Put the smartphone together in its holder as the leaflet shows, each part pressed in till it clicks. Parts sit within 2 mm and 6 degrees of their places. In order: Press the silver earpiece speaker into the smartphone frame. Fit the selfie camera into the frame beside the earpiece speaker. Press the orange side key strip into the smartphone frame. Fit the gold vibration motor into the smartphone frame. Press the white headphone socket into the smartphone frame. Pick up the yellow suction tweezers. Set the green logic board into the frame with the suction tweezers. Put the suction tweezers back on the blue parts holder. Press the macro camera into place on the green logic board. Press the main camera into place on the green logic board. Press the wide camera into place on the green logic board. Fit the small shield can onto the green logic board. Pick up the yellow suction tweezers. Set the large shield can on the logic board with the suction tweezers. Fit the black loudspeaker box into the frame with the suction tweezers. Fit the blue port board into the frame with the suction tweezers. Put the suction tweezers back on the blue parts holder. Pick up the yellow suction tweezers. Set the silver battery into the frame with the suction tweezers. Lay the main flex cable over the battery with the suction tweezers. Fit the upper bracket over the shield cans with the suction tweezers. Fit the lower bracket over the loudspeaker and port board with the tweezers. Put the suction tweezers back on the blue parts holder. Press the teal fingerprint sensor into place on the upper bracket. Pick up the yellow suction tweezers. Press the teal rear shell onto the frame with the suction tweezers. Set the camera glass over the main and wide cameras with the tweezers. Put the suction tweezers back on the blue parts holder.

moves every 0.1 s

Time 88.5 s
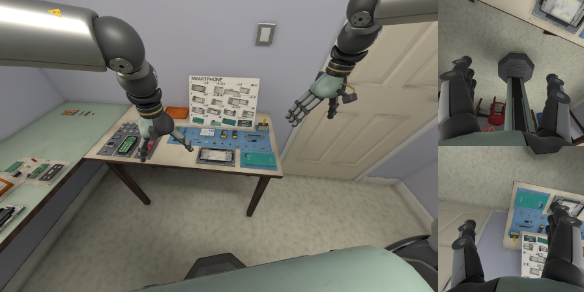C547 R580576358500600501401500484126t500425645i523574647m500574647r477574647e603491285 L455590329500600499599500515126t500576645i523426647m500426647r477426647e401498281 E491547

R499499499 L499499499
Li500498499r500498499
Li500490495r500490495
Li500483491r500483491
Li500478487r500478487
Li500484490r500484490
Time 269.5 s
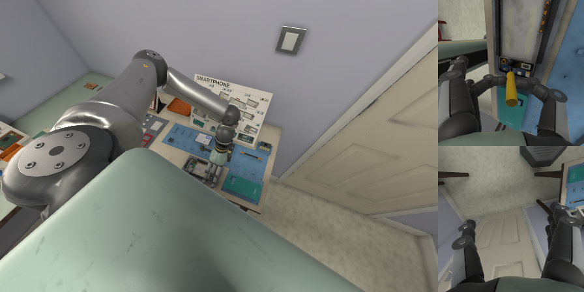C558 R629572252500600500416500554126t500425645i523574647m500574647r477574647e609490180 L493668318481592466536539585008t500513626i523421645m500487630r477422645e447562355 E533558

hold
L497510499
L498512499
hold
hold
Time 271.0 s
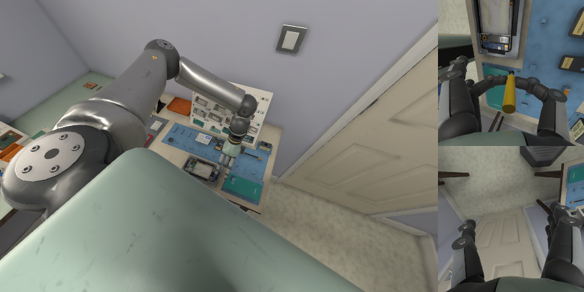C558 R629571252500600500416500554126t500425645i523574647m500574647r477574647e608489179 L510660328483596476538528588007t500513627i523421645m500488631r477422645e460555355 E533558

L547497529511500497500
L547497529512500497500
L547497529512500496500e540494490
L546498529511500496500e539495488
L547499530511500497500
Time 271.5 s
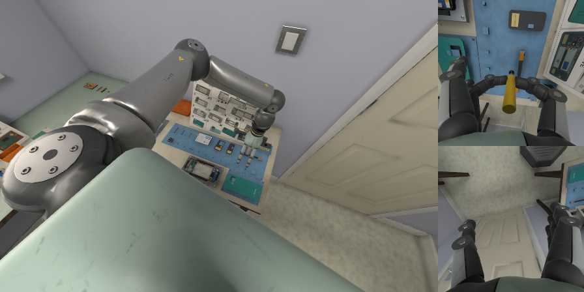C558 R629572252501600500416500554126t500425645i523574647m500574647r477574647e609489179 L536660345489599496538508592007t500513627i523421645m500489631r477422645e481554351 E533558

L546500528510500497500
L546502525507500498500
L542504521505500499500
L532504513
L521502508
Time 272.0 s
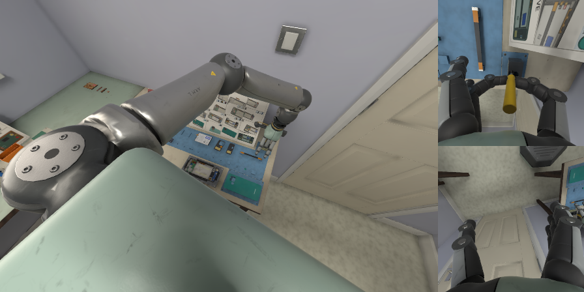C558 R629572252500600500416500554126t500425645i523574647m500574647r477574647e608489179 L559662358491599507538497592007t500513627i523421645m500489631r477422645e502557339 E533558

L509501504
hold
hold
L498500499500500499500
hold
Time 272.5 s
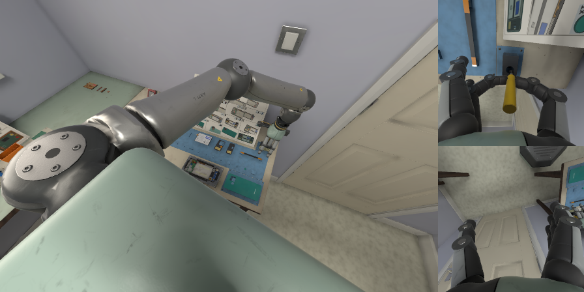C558 R629572252500600500416500554126t500425645i523574647m500574647r477574647e608489179 L562662359491599507538497592007t500513627i523421645m500488631r477422645e505558337 E533558

hold
hold
L498499500
L497499500
L497499500
